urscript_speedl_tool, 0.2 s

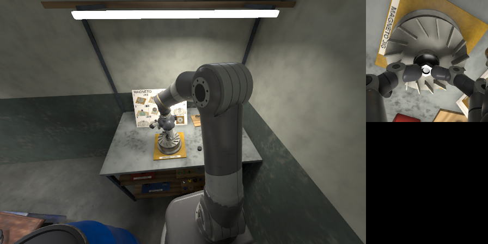R -96 635 512, 0 100 0, -47 0 88, 12, tips 0 -19 157, 30 99 175, 0 16 160, -30 101 174. Camera 752, 0 70 71, 100 0 0

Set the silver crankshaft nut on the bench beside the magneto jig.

speedl(in_tool([0.001, 0.000, -0.003, -0.01, 0.00, -1.99]), a=5)
rq_move(254)
set_thumb([0.000, 0.000, 0.000])
set_index([0.000, 0.000, 0.000])
set_middle([0.000, 0.000, 0.000])
set_ring([0.000, -0.012, 0.002])
